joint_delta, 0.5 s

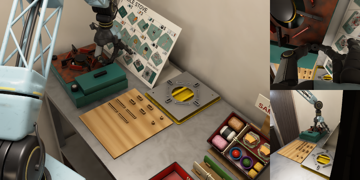R joints -26 50 -6 84 5 46 30, 774 285 95, 0 -1 -100, 98 -20 0, 21, tips 0 -24 175, 30 108 169, 0 21 178, -30 111 168. Torso joints 589. Camera -116 -457 969, 61 41 -68, 56 -83 1

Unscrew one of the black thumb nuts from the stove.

R516495525503473499414485t500508497i500487507m500487495r500496502
